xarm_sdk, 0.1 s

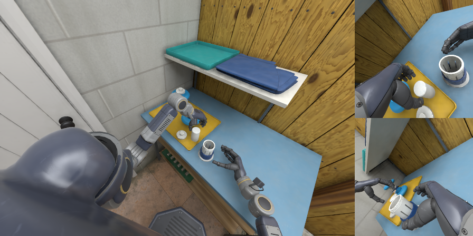R 457 12 81, 10 98 -16, 99 -10 0, 88, tips 15 -4 125, 21 98 126, 4 99 126, -13 99 122, -28 97 106. L 525 179 126, 0 0 -100, -83 55 0, 62, tips 15 -9 125, 21 -85 126, 4 -85 125, -13 -86 122, -28 -88 110. Base. Camera 101 43 647, 59 37 -72, 53 -85 0
right.set_servo_cartesian([457.2, 11.6, 81.5, -180.0, -80.6, 84.2])
right.set_gripper_position(777)
right.move_thumb(15.2, -4.4, 124.5)
right.move_index(21.0, 98.2, 125.9)
right.move_middle(3.5, 98.6, 125.8)
right.move_ring(-12.8, 98.6, 121.5)
right.move_little(-27.5, 97.3, 106.0)
left.set_servo_cartesian([525.0, 179.4, 125.9, -180.0, 0.3, -123.7])
left.set_gripper_position(545)
left.move_thumb(15.2, -8.7, 124.5)
left.move_index(21.2, -85.1, 125.6)
left.move_middle(3.8, -85.5, 125.2)
left.move_ring(-12.8, -86.4, 121.9)
left.move_little(-27.8, -88.2, 109.5)
base.move(0.0, 0.0, 0.0)

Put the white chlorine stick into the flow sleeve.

right.set_servo_cartesian([458.1, 16.7, 80.3, -180.0, -81.0, 84.3])
right.set_gripper_position(778)
right.move_thumb(14.9, -4.7, 124.5)
right.move_index(21.0, 98.1, 125.9)
right.move_middle(3.6, 99.2, 125.7)
right.move_ring(-12.7, 98.8, 121.5)
right.move_little(-27.7, 98.4, 105.6)
left.set_servo_cartesian([525.1, 179.2, 121.1, -180.0, 0.3, -123.7])
left.move_thumb(15.1, -8.2, 124.2)
left.move_index(21.2, -85.1, 125.3)
left.move_middle(3.9, -85.5, 125.6)
left.move_ring(-12.8, -86.2, 121.8)
left.move_little(-27.8, -88.9, 108.7)
base.move(0.1, 0.0, 0.0)
